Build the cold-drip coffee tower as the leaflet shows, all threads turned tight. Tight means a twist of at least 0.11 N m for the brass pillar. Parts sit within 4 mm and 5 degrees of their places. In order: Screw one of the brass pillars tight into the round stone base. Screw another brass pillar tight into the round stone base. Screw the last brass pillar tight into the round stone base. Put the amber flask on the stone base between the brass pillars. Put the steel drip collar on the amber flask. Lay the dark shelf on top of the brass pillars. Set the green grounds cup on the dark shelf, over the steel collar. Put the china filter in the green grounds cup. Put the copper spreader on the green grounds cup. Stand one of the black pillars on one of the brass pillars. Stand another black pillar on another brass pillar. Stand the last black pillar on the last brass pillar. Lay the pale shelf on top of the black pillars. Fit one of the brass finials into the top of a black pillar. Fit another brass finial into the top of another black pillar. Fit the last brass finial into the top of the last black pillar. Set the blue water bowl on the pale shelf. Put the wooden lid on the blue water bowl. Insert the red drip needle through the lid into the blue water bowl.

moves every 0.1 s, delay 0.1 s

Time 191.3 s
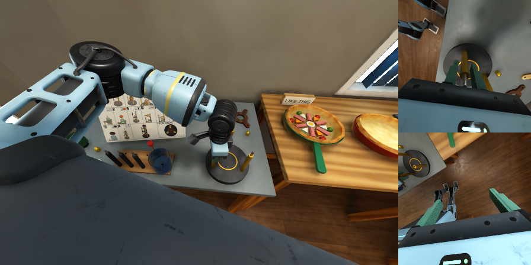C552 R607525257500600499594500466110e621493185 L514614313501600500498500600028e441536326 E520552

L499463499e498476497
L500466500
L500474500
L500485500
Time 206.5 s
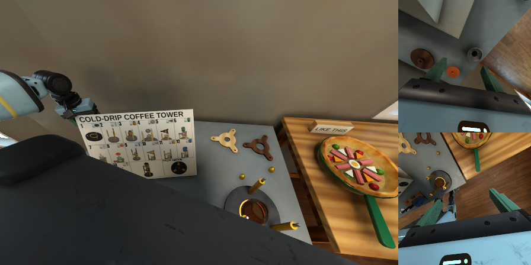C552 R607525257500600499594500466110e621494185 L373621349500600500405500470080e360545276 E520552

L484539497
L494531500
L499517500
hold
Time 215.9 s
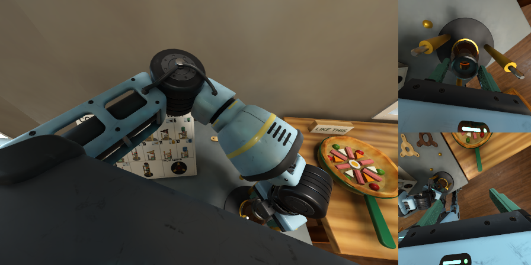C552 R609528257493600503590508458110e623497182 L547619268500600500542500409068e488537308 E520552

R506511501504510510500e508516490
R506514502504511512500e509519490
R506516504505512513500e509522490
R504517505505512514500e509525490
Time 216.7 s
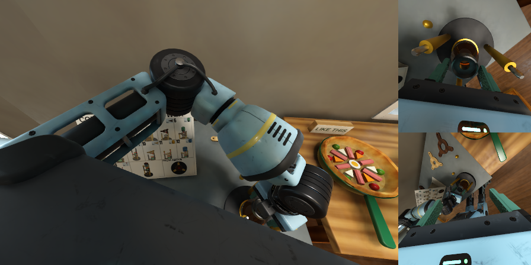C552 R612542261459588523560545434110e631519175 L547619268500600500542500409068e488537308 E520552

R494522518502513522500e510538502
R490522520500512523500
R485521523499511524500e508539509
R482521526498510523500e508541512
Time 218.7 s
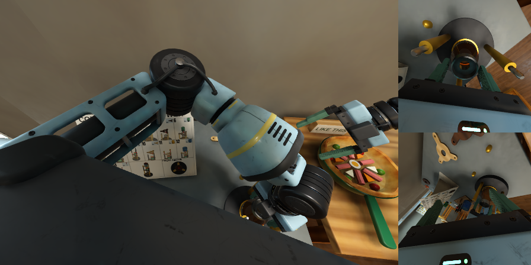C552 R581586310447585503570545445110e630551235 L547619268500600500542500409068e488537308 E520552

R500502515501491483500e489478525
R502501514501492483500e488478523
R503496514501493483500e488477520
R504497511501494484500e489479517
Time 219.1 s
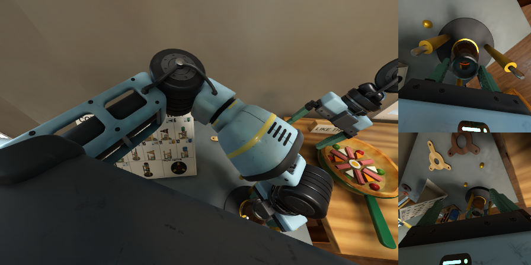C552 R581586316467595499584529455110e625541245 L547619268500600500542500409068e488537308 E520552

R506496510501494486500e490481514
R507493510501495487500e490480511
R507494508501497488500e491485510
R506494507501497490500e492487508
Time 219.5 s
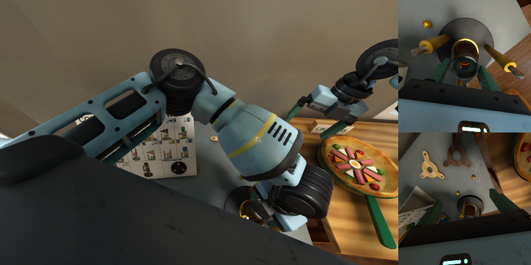C552 R584584320488599499592510462110e621533250 L547619268500600500542500409068e488537308 E520552

R505496505500498492500e494490505
R505495504500498494500e495491504
R503497502500499496500
hold
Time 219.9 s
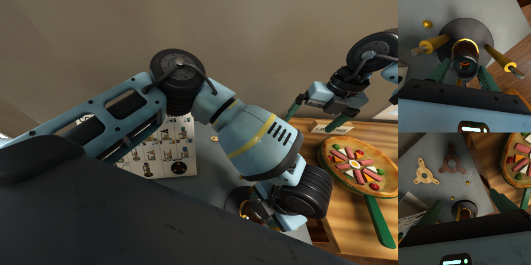C552 R586582322500600499594500465110e618529253 L547619268500600500542500409068e488537308 E520552

R500500500
hold
hold
R499512506500502500500 L500486500
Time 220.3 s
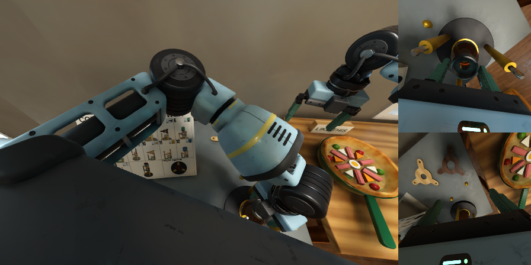C552 R586582322500600499594499465110e618529253 L547619268500600500542500409068e488537308 E520552

R497526512500504500500 L498472501
R495541518500506500500 L488464506
R493550523500508500500 L476463512e473474514
R492554525501508500500 L463466517e462473518
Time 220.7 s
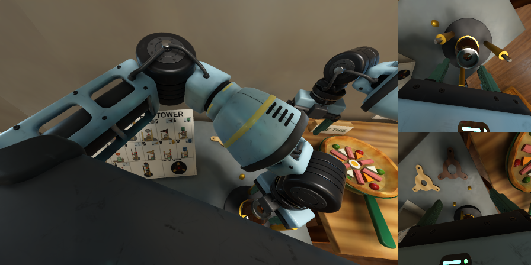C552 R584598330500600499590499457110e613537259 L542605270501600500542500409068e481528312 E520552

R492555525501508500500 L452470522e451478521
R493555524501509499500 L446478524e443483521
R494554525501509499500 L443484525e438488518
R495551522501508500500 L443488526e435493514
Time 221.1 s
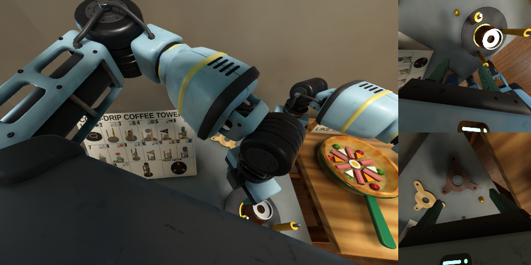C552 R581622340501600499584499445110e602550268 L520594280501600500542500409068e456520321 E520552

R495548518501506500500 L442489526e431495509
R497540510 L442491525e429497503
R499527505501501500500 L442490526e427499495
R501515501 L442490526e424502489
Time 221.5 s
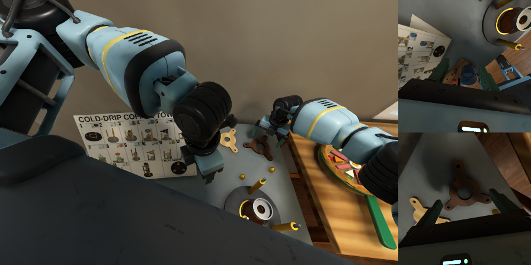C552 R579640344500600499581499441110e592560272 L491588293501600500542500409068e425518322 E520552

R500505500 L442490526e424506482
L442490526e426511474
L442491527e430515468
L443491526e437518463
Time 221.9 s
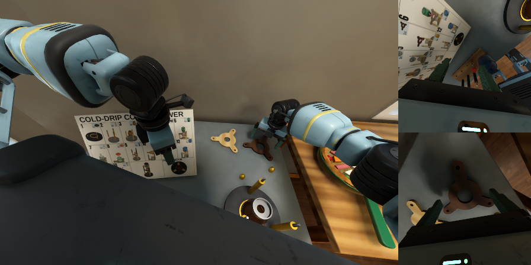C552 R580641345500600500581500441110e591562273 L466584304501600500542500409068e392524311 E520552

L445490525e445517460
L456493520
L469495515
L484497509
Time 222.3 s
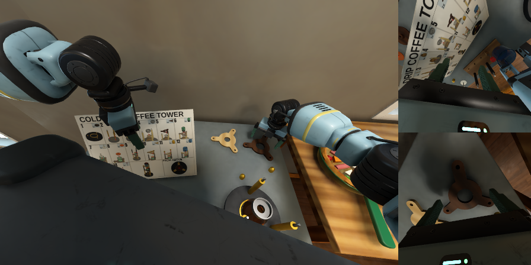C552 R580641345500600500581500441110e592562273 L450582311501600500542500409068e374530297 E520552

hold
hold
hold
R497506499499500500500
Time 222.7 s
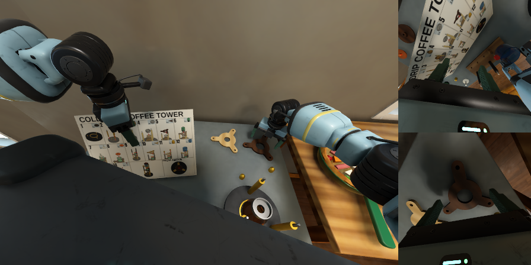C552 R580641345500600500581500441110e591562273 L448581312500600500542500409068e373531296 E520552

R496512497
R497520497
R499522499
R499516500
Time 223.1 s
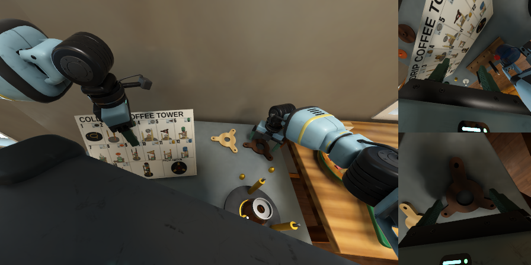C552 R578649344500600499581499441110e588566273 L448581312500600500542500409068e373531296 E520552

hold
hold
R500500500500500500478
R500500500
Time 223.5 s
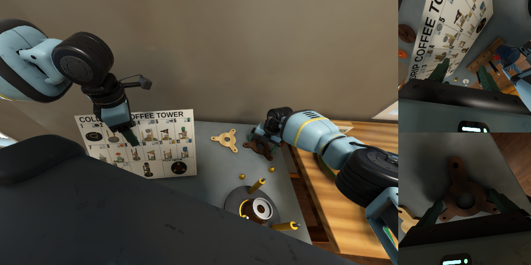C552 R579650344500600499580499441093e587567273 L448581312500600500542500409068e373531296 E520552

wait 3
R500500500500500500495
hold
hold
R500489499500500500504
R498478498
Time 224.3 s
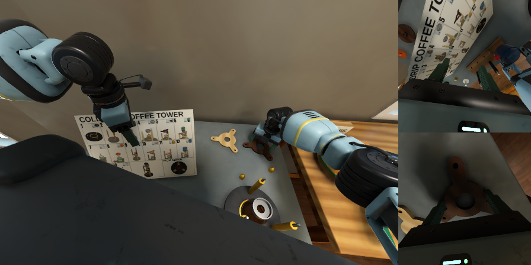C552 R578648344500600499581499441091e588566273 L448581312500600500542500409068e373531296 E520552

R496471496500498500500
R492470492500495500500
R486465487500492500500
R479461481499489500500
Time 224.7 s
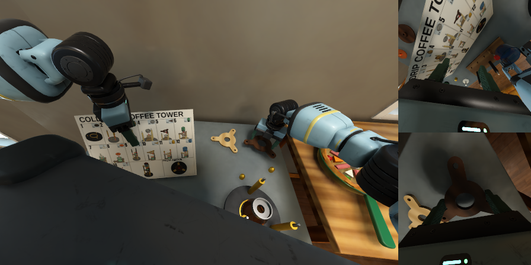C552 R576637341501600499583499445091e597557270 L448581312500600500542500409068e373531296 E520552

R475456477499486500500
R473454476499485500500
R473453476499485501500e511471495
R473453476499485501500
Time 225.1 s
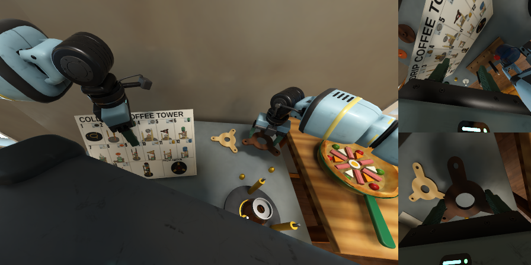C552 R565618332501600499593499463091e604545267 L448581312500600500542500409068e373531296 E520552

R473453476500485500500
R474456478500486500500
R480466483499489500500
R486476488499493500500
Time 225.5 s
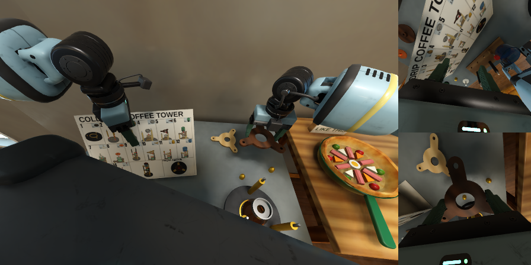C552 R554598322501600500599499484091e606535266 L448581312500600500542500409068e373531296 E520552

R492487494499496500500
hold
hold
hold
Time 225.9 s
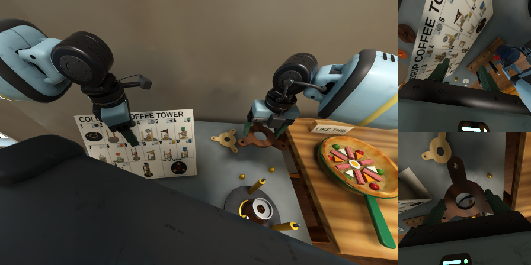C552 R551593320501600499599499489091e605533266 L448581312500600500542500409068e373531296 E520552

B499500500
B493498500
B481494500
B467491500
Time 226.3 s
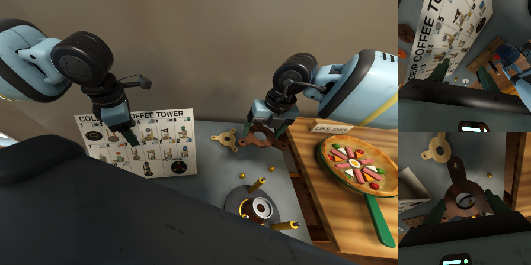C552 R551593319501600498599499489091e605533264 L448581311500600500542500409068e373530294 E520552

B455488500
B447486500
R500499498501500500500 L499500498 B443484500
B443484500
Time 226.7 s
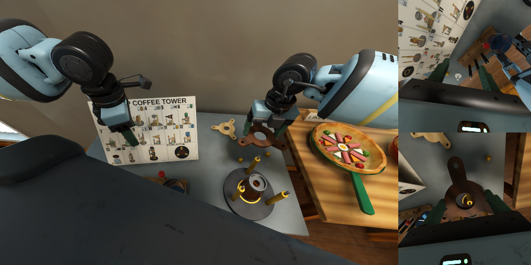C552 R551593320501600499599499489091e606534266 L448581312500600500542500409068e373531296 E520552

B446485500
B452487500
B462490500
B475493500
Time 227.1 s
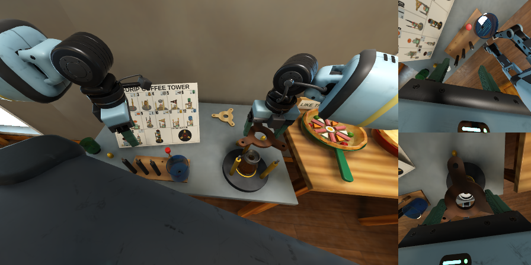C552 R551593320501600500599499489091e606534268 L448581312500600501542501409068e373531298 E520552

B488497499
hold
hold
hold
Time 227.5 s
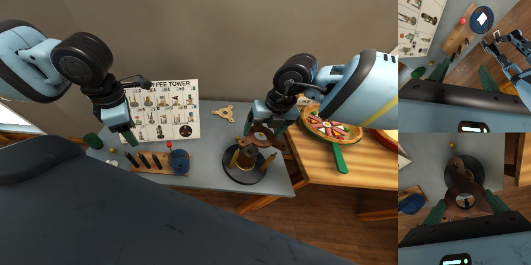C552 R551593320501600499599499489091e606534265 L448581312500600500542500409068e373531295 E520552

hold
hold
hold
hold
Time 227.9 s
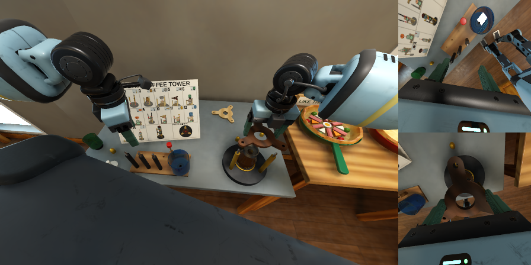C552 R551593320501600500599499489091e606534266 L448581312500600500542500409068e373531296 E520552

hold
hold
R500508500
R500515500500500501500
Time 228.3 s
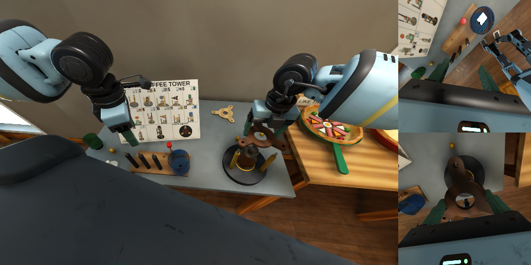C552 R551596320501600499599499489091e606534266 L448581312500600500542500409068e373531296 E520552

R500514500
R500509500
R500506500
R500505500
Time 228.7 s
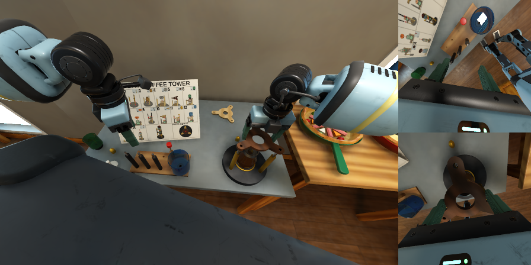C552 R551600320500600499599500489091e606537266 L448581312500600500542500409068e373531296 E520552

R500503500
hold
hold
R500502500
R500503501
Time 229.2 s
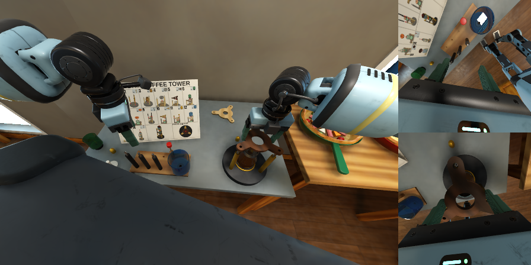C552 R551600320500600500599500489091e606538266 L448581312500600500542500409068e373531296 E520552

R500504501
R500504500
R500505499
R500506500
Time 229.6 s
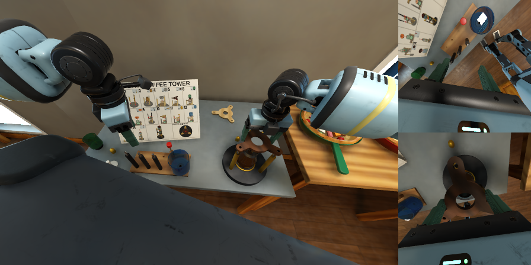C552 R551602320500600499599500489091e606539266 L448581312500600500542500409068e373531296 E520552

R500509500
R500511500
R500512500
R500512500
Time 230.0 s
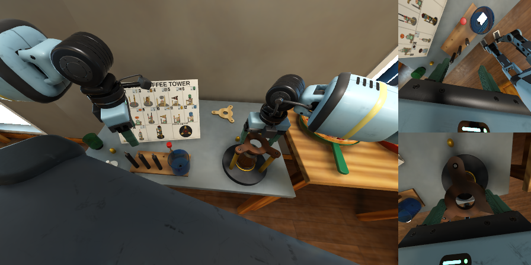C552 R551606320500600499599500489091e606541266 L448581312500600500542500409068e373531296 E520552

R500507500
R500502500
hold
hold
R500501500500500500513
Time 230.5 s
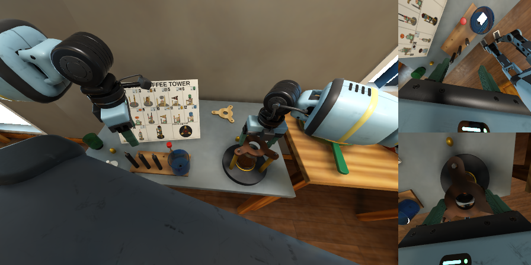C552 R551609320500600499599500489091e606542266 L448581312500600500542500409068e373531296 E520552

hold
hold
hold
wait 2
R501486500 L491505510500500500514
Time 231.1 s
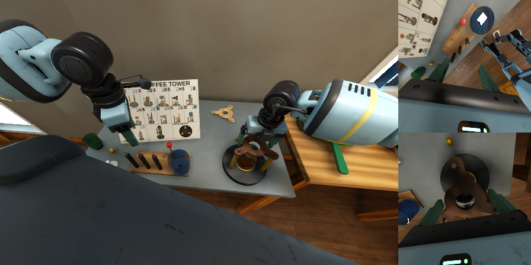C552 R551609320500600499599500489104e606542266 L448581312500600500542500409068e373531296 E520552

R505473498 L482510521
R518469492 L472515531
R532474485 L465519538
R546478480e531487468 L459521539
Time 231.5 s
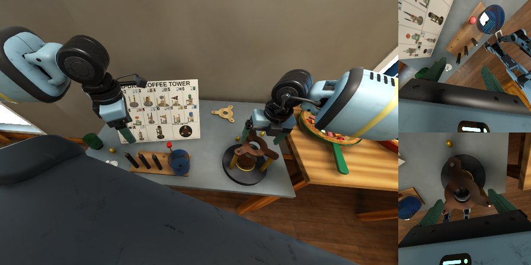C552 R557598317500600500599500489104e612536260 L439586322501600500542500409082e368536290 E520552

R553481477e534487460 L456522537
R556482475e532493458 L453522533
R556482475e529495456 L450523529
R556482476 L448523524
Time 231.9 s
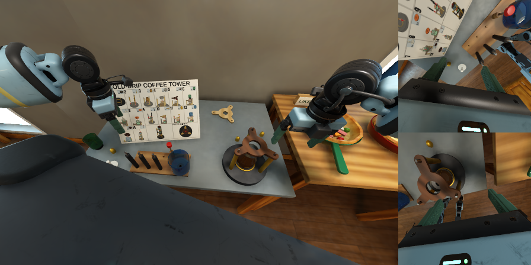C552 R580590307500600500599500489104e626533242 L419596337500600500542500409082e363541283 E520552

R554482477 L445523519
R542486481 L444523513
R529490487 L444522509
R515495494 L443522504
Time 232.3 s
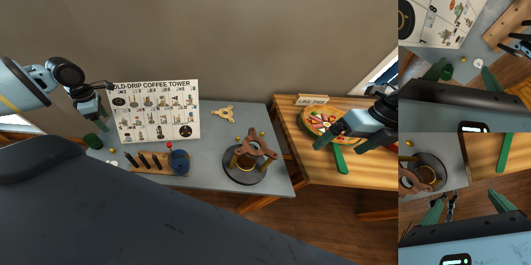C552 R602583298500600499599500489104e633532228 L392607345500600500542500409082e359544275 E520552

L443522499
L446523496e495507484
L455525496e498506489
L473526497e499503497
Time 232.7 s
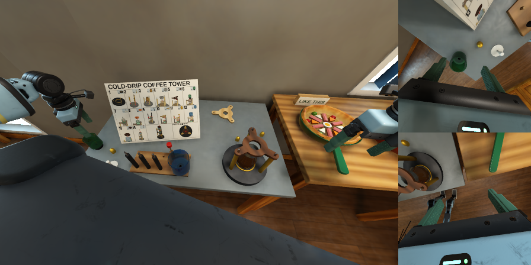C552 R603582297500600499599500489104e633532227 L368617343500600500542500409082e357546269 E520552

L490524500e502501503
L498517500
hold
hold
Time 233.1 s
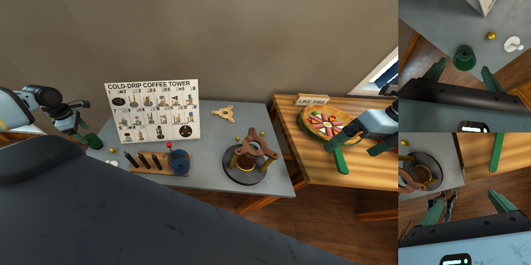C552 R603582297500600499599500489104e633532227 L366625343500600500542500409082e357547269 E520552

hold
L501511500
L501521500
L500524500
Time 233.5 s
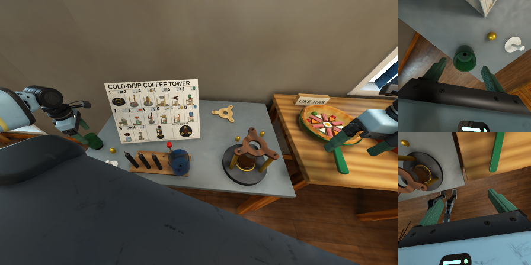C552 R603582298500600499599500489104e633532227 L366628343500600500542501409082e358547271 E520552

L500521500
L500513500
hold
hold
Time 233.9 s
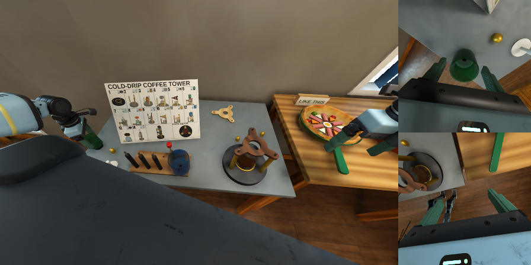C552 R603582298500600499599500489104e633532227 L366635343500600501542501409082e359546274 E520552

L500500500500500500474
L500500500
hold
hold
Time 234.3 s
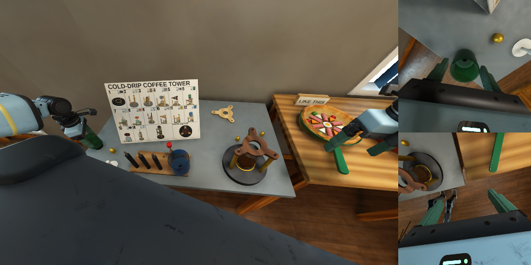C552 R603582298500600499599500489104e633532227 L366635343500600501542501409058e359546274 E520552

hold
hold
L501488500500500500497
L503475501
L508469504
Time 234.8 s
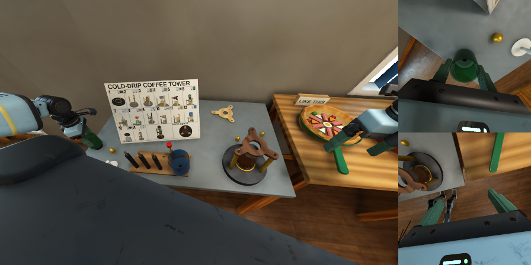C552 R603582297500600499599500489104e633532227 L366630343500600501542501409058e358546271 E520552

L515468508
L525463513
L533457518
L537454520
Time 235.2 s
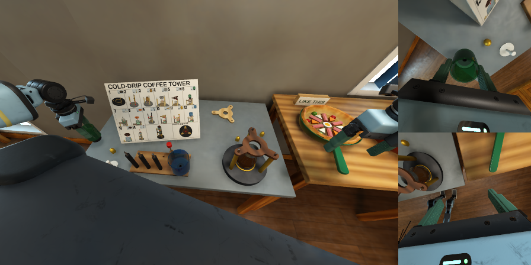C552 R603582298500600499599500489104e633532227 L374616347500600501542501409058e359545274 E520552

L539454519
L542455520
L544459520
L547465520e520483532
